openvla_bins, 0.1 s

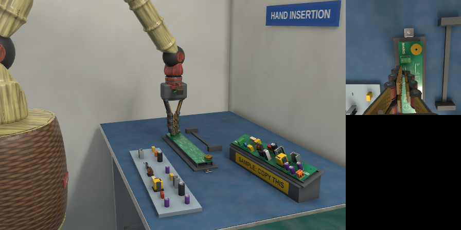R 3 54 1389, 0 97 24, 95 -7 29, 5. Base. Camera 466, -2 -97 -25

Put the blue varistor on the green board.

128 128 128 128 128 128 1 128 128 128
